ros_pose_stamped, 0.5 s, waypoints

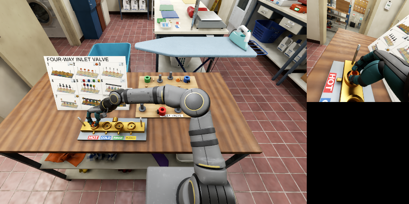R 356 459 924, -38 27 -88, 42 90 9, 13, tips 13 25 104, 19 48 104, 5 53 105. Base. Camera 17 160 1480, 65 1 -76, 1 -100 0
pose: {position: {x: 0.3564, y: 0.4590, z: 0.9236}, orientation: {x: -0.200, y: -0.949, z: -0.095, w: 0.222}}
gripper: {position: 0.0127}
thumb: {thumb_x: 0.0127, thumb_y: 0.0253, thumb_z: 0.1045}
index: {index_x: 0.0194, index_y: 0.0484, index_z: 0.1044}
middle: {middle_x: 0.0055, middle_y: 0.0529, middle_z: 0.1047}
base: {forward: 0.0000, left: 0.0000, turn_left: 0.000}

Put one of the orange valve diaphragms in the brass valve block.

pose: {position: {x: 0.3570, y: 0.4592, z: 0.9208}, orientation: {x: -0.201, y: -0.952, z: -0.091, w: 0.213}}
gripper: {position: 0.0002}
thumb: {thumb_x: 0.0122, thumb_y: 0.0299, thumb_z: 0.1036}
index: {index_x: 0.0194, index_y: 0.0484, index_z: 0.1045}
middle: {middle_x: 0.0054, middle_y: 0.0504, middle_z: 0.1037}
base: {forward: 0.0000, left: 0.0002, turn_left: 0.000}
